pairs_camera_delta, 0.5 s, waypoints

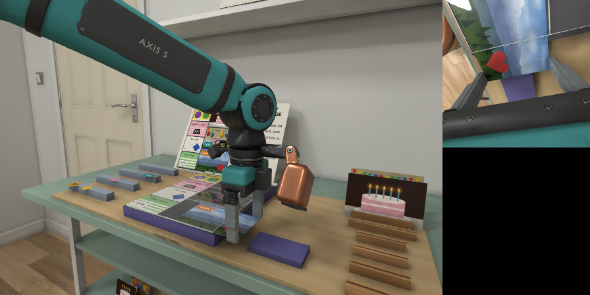R 49 148 518, 1 98 18, 51 -16 84, 101. Camera 288, 0 -98 -19

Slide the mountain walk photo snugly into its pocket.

position x=-19 y=-2 z=+12 rotation rx=+0.2 ry=-0.1 rz=+0.2 grip=-3
